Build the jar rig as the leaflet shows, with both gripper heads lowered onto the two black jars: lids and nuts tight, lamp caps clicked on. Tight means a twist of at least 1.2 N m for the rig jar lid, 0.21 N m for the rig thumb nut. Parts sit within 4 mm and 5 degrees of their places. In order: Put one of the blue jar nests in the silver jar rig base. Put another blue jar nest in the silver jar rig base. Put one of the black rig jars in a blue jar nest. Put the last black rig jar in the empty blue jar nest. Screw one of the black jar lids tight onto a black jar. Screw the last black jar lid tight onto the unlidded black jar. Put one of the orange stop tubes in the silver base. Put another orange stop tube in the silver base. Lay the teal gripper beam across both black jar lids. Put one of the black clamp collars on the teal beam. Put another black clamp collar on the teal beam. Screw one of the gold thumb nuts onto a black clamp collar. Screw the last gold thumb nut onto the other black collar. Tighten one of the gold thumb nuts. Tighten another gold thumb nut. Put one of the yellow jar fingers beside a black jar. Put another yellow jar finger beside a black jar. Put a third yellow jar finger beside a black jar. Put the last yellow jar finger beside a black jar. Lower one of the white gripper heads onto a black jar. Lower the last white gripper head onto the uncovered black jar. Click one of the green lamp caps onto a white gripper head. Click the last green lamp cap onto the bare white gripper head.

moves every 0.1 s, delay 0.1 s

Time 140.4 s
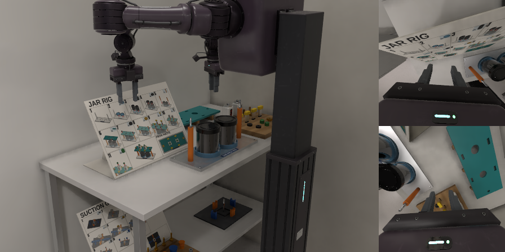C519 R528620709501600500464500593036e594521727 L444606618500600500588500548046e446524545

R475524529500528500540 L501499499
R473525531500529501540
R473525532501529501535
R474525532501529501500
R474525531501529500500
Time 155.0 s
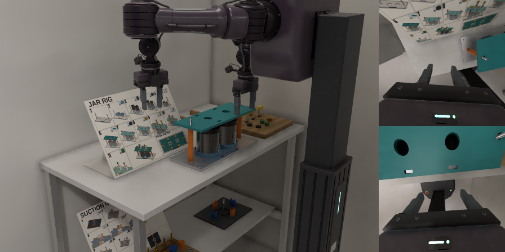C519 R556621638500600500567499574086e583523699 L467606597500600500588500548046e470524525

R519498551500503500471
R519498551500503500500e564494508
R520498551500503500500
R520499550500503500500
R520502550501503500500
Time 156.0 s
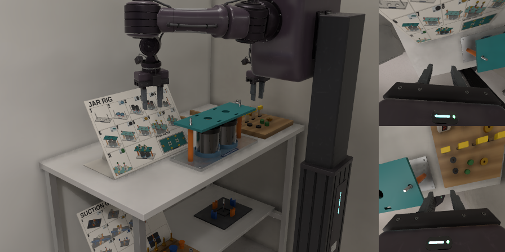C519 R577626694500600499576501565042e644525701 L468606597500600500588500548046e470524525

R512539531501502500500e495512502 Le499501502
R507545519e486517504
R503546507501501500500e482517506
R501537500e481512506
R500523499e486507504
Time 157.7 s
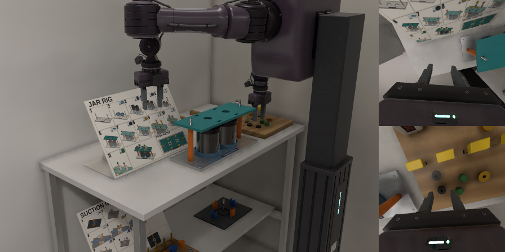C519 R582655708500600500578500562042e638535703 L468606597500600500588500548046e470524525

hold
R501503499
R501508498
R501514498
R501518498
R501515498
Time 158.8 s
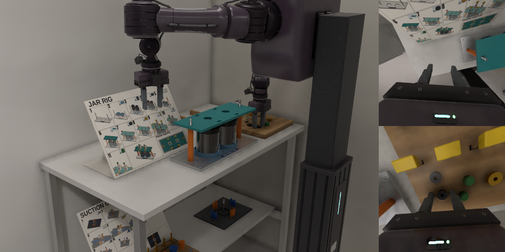C519 R583664708500600500578500562042e634539704 L468606597500600500588500548046e470524525

R500499499500500500470
hold
hold
hold
hold
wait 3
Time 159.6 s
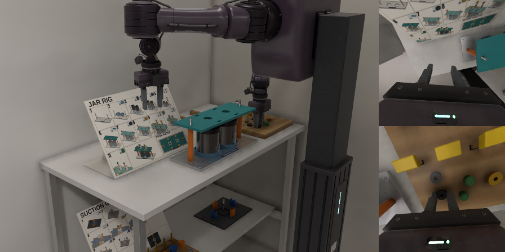C519 R582663708500600500578500562024e634539704 L468606597500600500588500548046e470524525

R501495500
R501487499
R498475496
R494462491
R489456485e506484500
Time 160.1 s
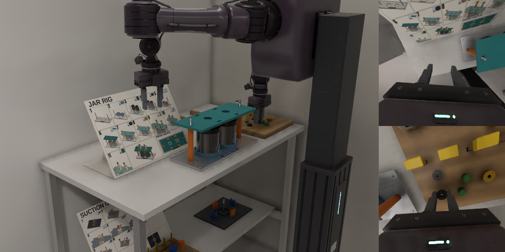C519 R582656707500600500578500562024e637537703 L468606597500600500588500548046e470524525

R483457479
R479459475
R478460473
R477460471
R477462470
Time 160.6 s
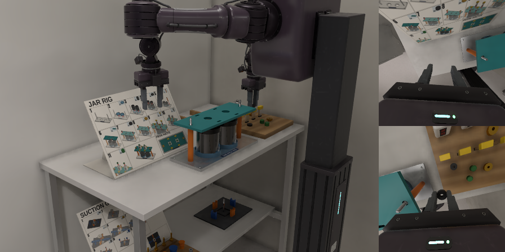C519 R572635696500600500578500562024e638530703 L468606597500600500588500548046e469524525

R475465469
R473469466e463486506
R471474463e456480505
R469480462499500500500e448476500
R468486461e446479496
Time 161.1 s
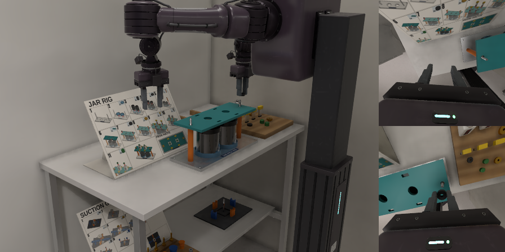C519 R556615677500600500578500562024e621523706 L468606597500600500588500548046e470524525

R467491460e444486491
R467496459e443486486
R468499458e444489481
R468501460
R468501459
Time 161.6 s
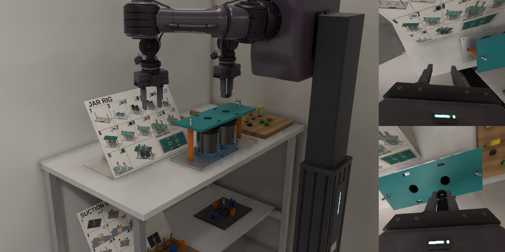C519 R537612655500600500578500562024e590514701 L467606597500600500588500548046e470524525

R467501459
R467501460
R468501460
R468501459e462498462
R468501460e465491457
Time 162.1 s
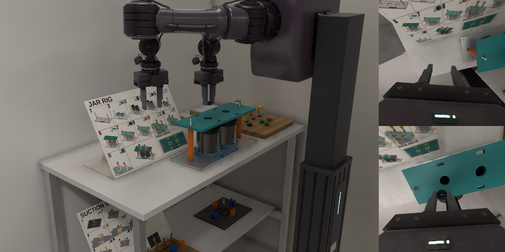C519 R517614632501600500578500562024e565517686 L467606597500600500588500548046e470524525

R469501462e470496458
R476504470
R487508483
R496509494
hold
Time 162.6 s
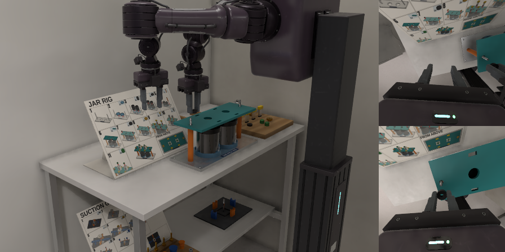C519 R504616616500600500578500562024e550517667 L467606597500600500588500548046e469524525

hold
hold
hold
hold
hold
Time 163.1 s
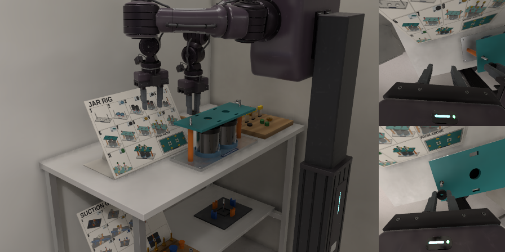C519 R504617617500600500578500562024e550517667 L467606597500600500588500548046e469524525

R503500501
hold
R502500501
hold
hold
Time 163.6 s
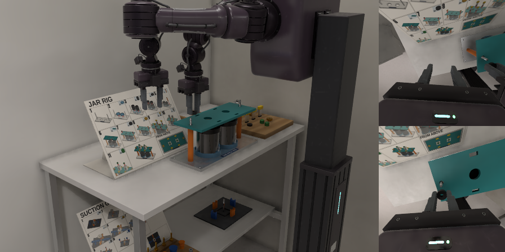C519 R504617617500600500578500562024e550517667 L467606597500600500588500548046e469524525

hold
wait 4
R499502503
R497506505
R497507506
R497507506
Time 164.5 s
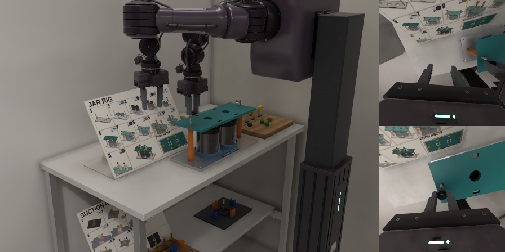C519 R503619618500600500578500562024e550518667 L467606597500600500588500548046e469524525

R498505504
R500503501
R502503500
R502504500
R502504500
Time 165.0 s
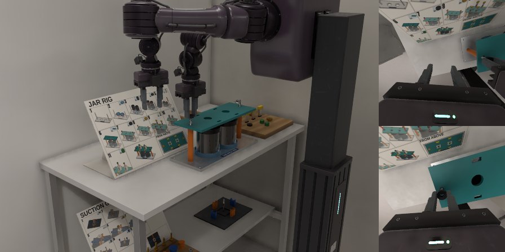C519 R502622620500600500578500562024e549520667 L467606597500600500588500548046e469524525

hold
R502501500
hold
hold
R501499500
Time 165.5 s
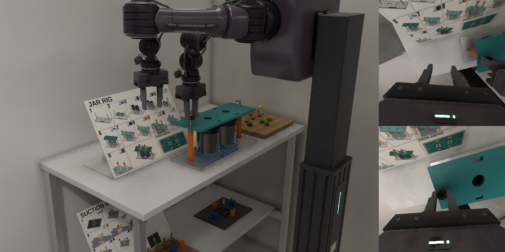C519 R502623619500600500578500562024e549521666 L467606597500600500588500548046e469524525

R501500500
R502506500
R502512500
R501512500
R501509500
R502505500
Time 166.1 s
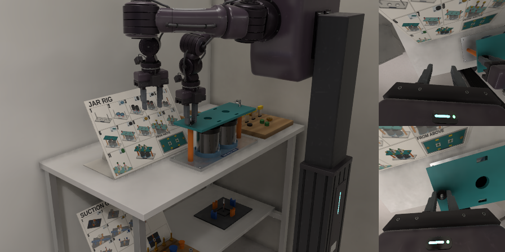C519 R502628619500600500578500562024e549523666 L467606597500600500588500548046e469524525

hold
hold
hold
R501499501500500500514
hold
hold
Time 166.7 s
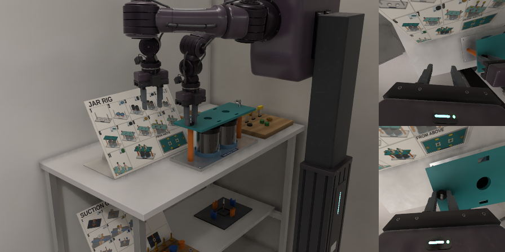C519 R502629619500600500578500562024e549524666 L467606597500600500588500548046e469524525

hold
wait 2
R502498500
R502492500
R503483501
R509474509
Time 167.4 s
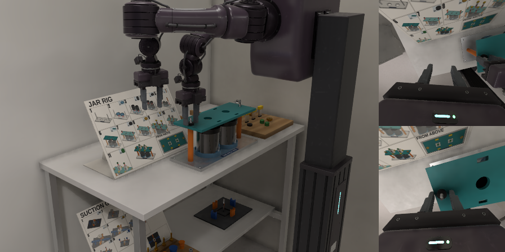C519 R502628620500600500578500562038e549524666 L467606597500600500588500548046e469524525

R516470519500500500504
R524479531
R530492540e527489534
R532498543e530491533
R532499542e532493531
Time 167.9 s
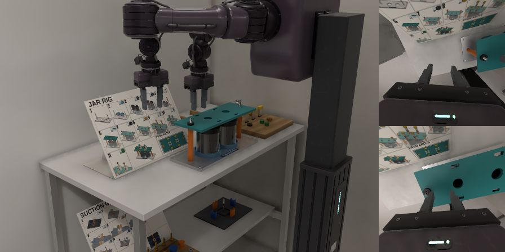C519 R510617630500600500578500562039e559515680 L467606597500600500588500548046e469524525

R532499541e535494530
R532499541e537495527
R533499542e540494525
R533499542
R532499542
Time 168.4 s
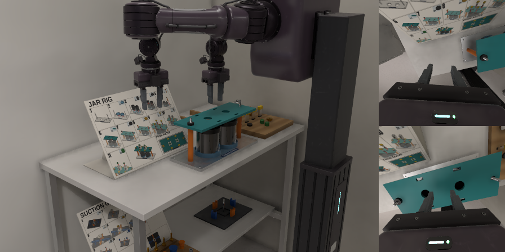C519 R527616653500600500578500563042e580511696 L467606597500600500588500548046e470524525

R532500542
R532502542
R532505541
R531509540e543515509
R530514540e542524507
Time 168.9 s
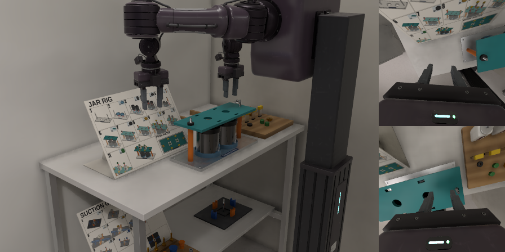C519 R545617676500600499578500563042e606512704 L468606597500600500588500548046e470524525

R530519539e539526504
R529523537e533523501
R527527535501500500500e526522499
R525529534e521519498 Le499503503
R525531533
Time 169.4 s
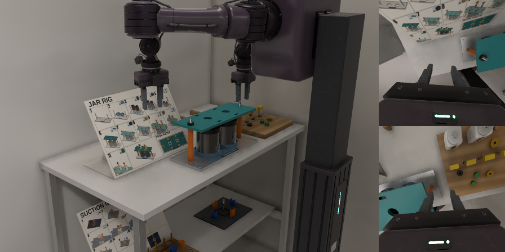C519 R562629700500600500578500563042e627524706 L468606597500600500588500548046e470524525

R524532531
R520537524e501517499
R514539517e495520500
R507531508e490515501
R502519502
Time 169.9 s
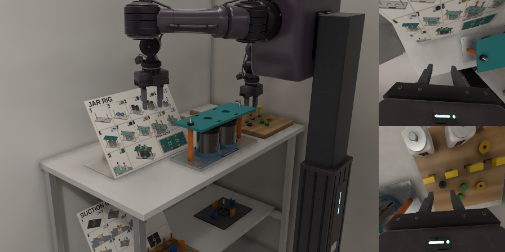C519 R573647714500600500578500563042e632533705 L468606597500600500588500548046e470525525

R500509499
R500502498
hold
hold
hold
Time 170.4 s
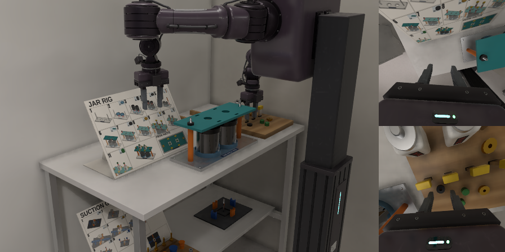C519 R574655716500600500578500563042e630536705 L468606597500600500588500548046e470525525

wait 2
R500499499
hold
R500499498
hold
R500499499
hold
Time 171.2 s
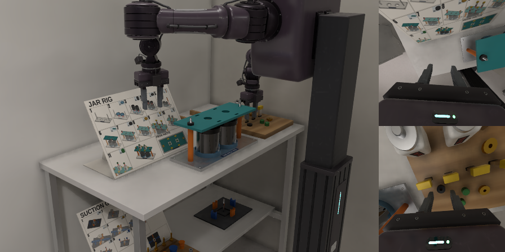C519 R574655715500600500578500563042e630536705 L468606597500600500588500548046e470525525

R500501499
R500505499
R500511499
R499517498
R499517497
R500512499
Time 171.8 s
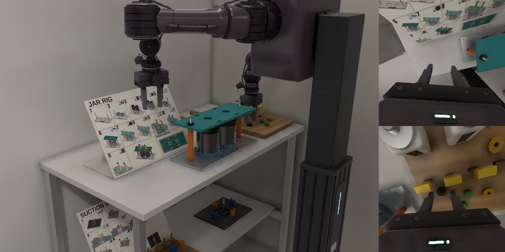C519 R574660715500600500578500563042e627538705 L468606597500600500588500548046e470525525

R501507499
hold
hold
hold
R500499500500500500470
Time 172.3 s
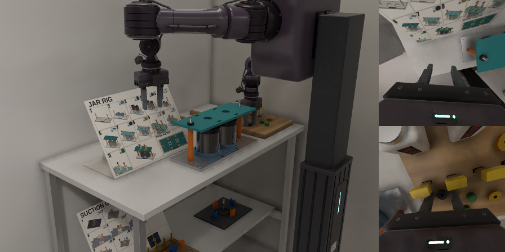C519 R573663715500600500578500563042e625540705 L468606597500600500588500548046e470525525

hold
hold
R501499499
hold
hold
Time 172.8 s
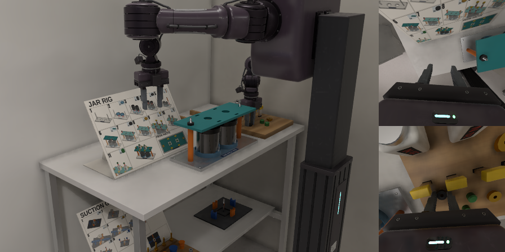C519 R573663715500600500578500563025e625540705 L468606597500600500588500548046e470525525

hold
hold
R500495499
R500487498
R498476491
R494466482
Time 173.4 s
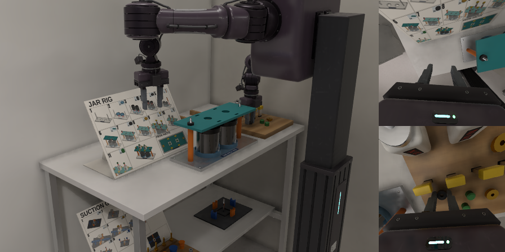C519 R573660714500600500578500563025e626539705 L468606597500600500588500548046e470525525

R491459475
R490456472e504483501
R489456471 Le499497502
R489456471e499487501
R489456470
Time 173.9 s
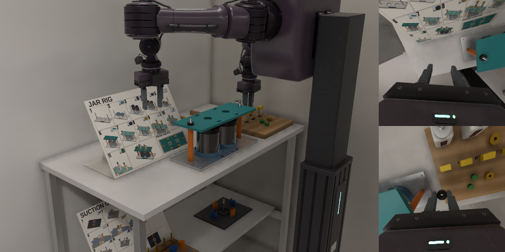C519 R567636701500600500578500563025e631530705 L468605597500600500588500548046e470525525

R490458469
R488461467
R486468462
R488481467e474486503
R492496479e479489502
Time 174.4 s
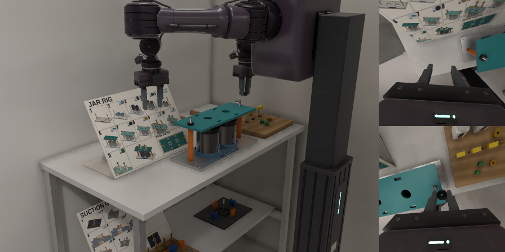C519 R560616683500600500578500563025e627525706 L468606597500600500588500548046e470525525

R496504489e487497501
R500503496e493500500
Re498499500
hold
hold
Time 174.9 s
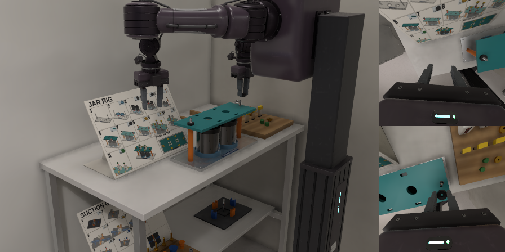C519 R558617679500600500578500563025e621522706 L468606597500600500588500548046e470525525

hold
hold
hold
hold
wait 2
R499503502
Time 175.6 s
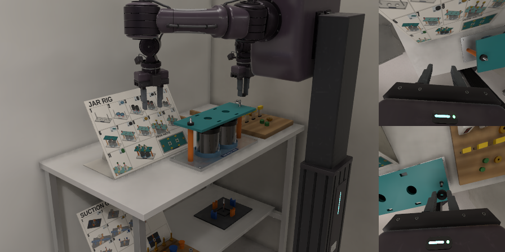C519 R558617679500600500578500563025e621522706 L468606597500600500588500548046e470525525

R496507505
R495509506
R496508505
R499506502
R500503500
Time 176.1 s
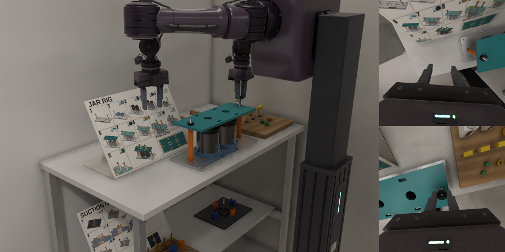C519 R556621681500600500578500563025e619523706 L467606597500600500588500548046e470525525

R501503500
R501504500
R501504499
R501503499
hold
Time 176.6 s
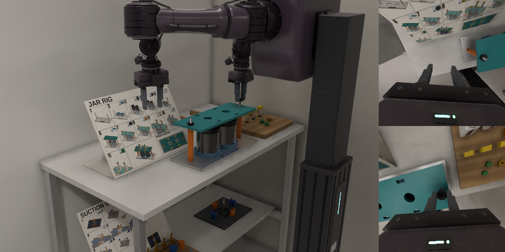C519 R556623681500600500578500563025e619524707 L468606597500600500588500548046e470525525

hold
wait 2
R501506499
R501512500
R501513500
R501510499
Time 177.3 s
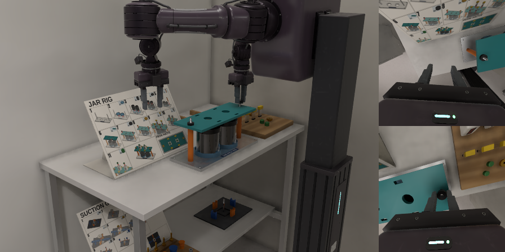C519 R556626681500600500578500563025e618526707 L468606597500600500588500548046e470525525

R501505499
hold
hold
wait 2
R502501500
hold
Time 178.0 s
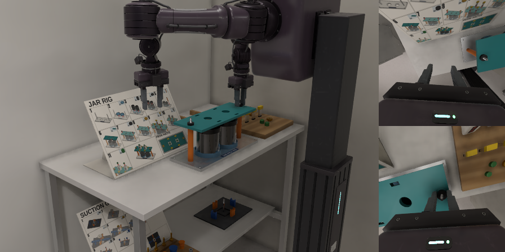C519 R556629681500600500578500563025e617527707 L468606597500600500588500548046e470525525

hold
R501499500
hold
hold
R501500499
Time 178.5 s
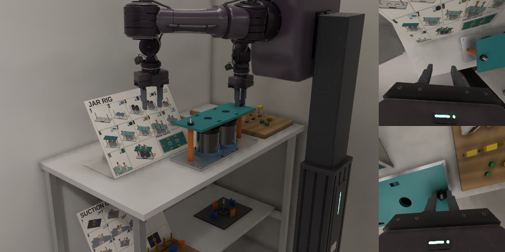C519 R556629682500600500578500563025e618527707 L468606597500600500588500548046e470525525

R501500499500500500515
R501500499500500500514
hold
hold
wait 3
R501494499
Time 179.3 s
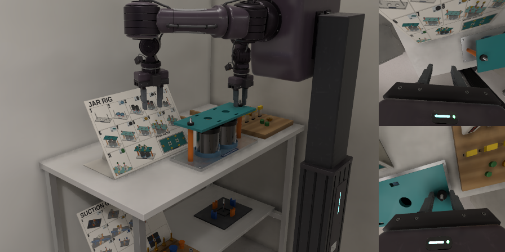C519 R556629681500600500578500563039e617527707 L468606597500600500588500548046e470525525

R502486500
R508478507500503500500
R515472516500506500507
R523480526500510500500
R531496534500514500500
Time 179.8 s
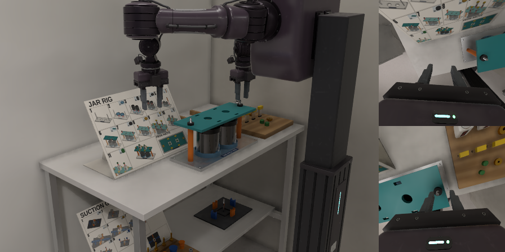C519 R558622684500600500580500560039e625524706 L467606597500600500588500548046e470525525

R534510537500515500500
R533518537500514500500
R531523535500513500500
R529526533500513500500
R528528532501513500500e510504497
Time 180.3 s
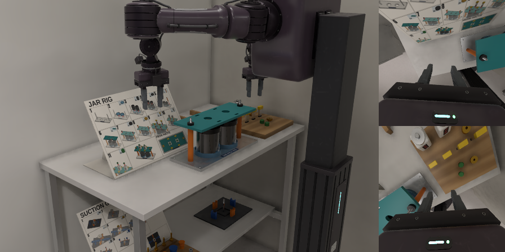C519 R577626704500600499593500536046e644528701 L468606597500600500588500548046e470525525

R528528532501513500500
R528527533501513500500
R529528532500513500500
R528528531500512500500
R527527530501512500500
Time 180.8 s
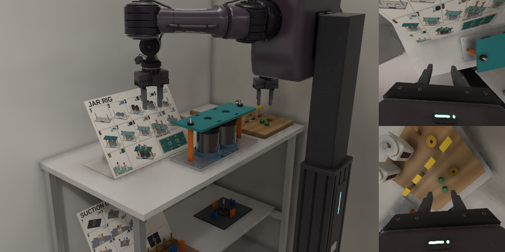C519 R591640721500600499599500514046e649530699 L468606597500600500588500548046e470525525

R519523521501509500500
R509517510501504500500
R503510502
R501503499
hold
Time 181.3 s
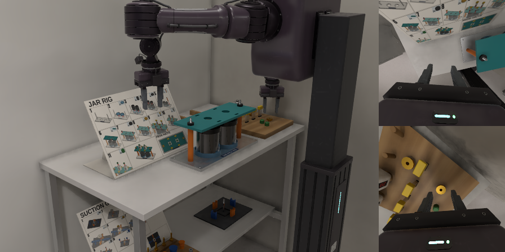C519 R601654733500600500600500498046e646533700 L468606597500600500588500548046e470525525

hold
hold
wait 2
R499498499
hold
hold
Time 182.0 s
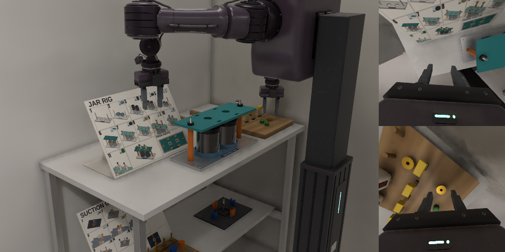C519 R601654733500600500600500498046e646533700 L468606597500600500588500548046e470525525

R500504498500501500500
R499509498
R499515499
R499519499
R500517498
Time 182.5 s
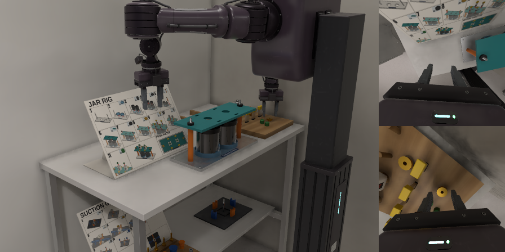C519 R600659733500600500600500498046e643535701 L468606597500600500588500548046e470525525

R500511499500500501500
hold
R500500499
hold
hold
